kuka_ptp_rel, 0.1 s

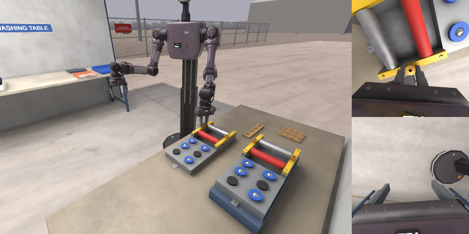R joints 13 8 17 91 13 -107 81, 490 -393 166, 0 0 -100, -93 38 0, 110. L joints 24 5 11 66 -15 -90 42, 566 307 79, 0 0 -100, 63 -78 0, 25. Torso joints 916. Base. Camera 1457 475 619, -81 -33 -48, -37 93 0

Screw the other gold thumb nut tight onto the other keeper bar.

R: PTP_REL {A1 -0.01, A2 -0.02, A3 -0.01, A4 -0.10, A5 0.00, A6 0.11, A7 0.01}
L: PTP_REL {A1 1.01, A2 0.97, A3 0.49, A4 -1.78, A5 -8.81, A6 0.74, A7 -3.85}
L: GRIP(16.0)
